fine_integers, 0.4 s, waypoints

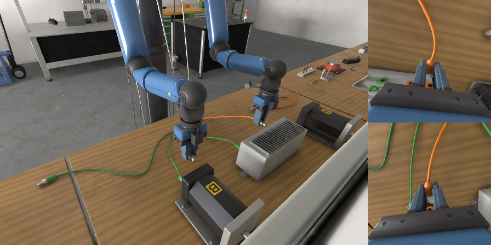R 502 -210 76, -2 0 -100, 7 100 0, 20. L 513 159 70, -1 -1 -100, 4 100 -1, 20. Base. Camera 866 -513 546, -64 49 -59, 59 80 2
50188,-20954,7597,-1019,-31149,-62,1965,51317,15942,7008,-653,-31283,93,1963,0,0,0

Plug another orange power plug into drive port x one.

54025,-23015,5284,-44,-31192,-24,0,53774,17145,5472,-70,-31337,-23,50,-1,2,0
